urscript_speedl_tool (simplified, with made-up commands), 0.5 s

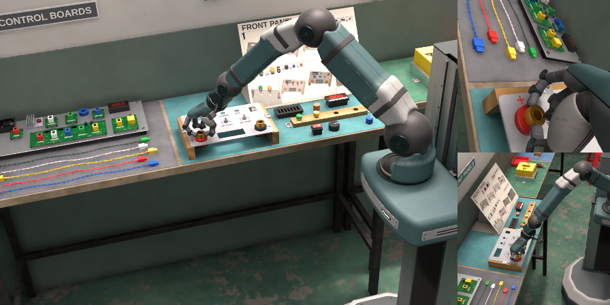R -151 1060 1662, 0 100 0, -81 0 59, 5, tips 7 33 107, 27 63 108, 6 44 70. Base. Camera 1117, -4 56 83, 100 6 0

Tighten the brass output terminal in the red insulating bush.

speedl(in_tool([-0.001, -0.001, 0.001, 0.00, 0.00, 0.00]), a=5)
rq_move(255)
set_thumb([0.008, -0.012, 0.002])
set_index([-0.011, 0.013, 0.003])
set_middle([0.000, 0.000, 0.000])
set_base([0.000, 0.000, 0.000])
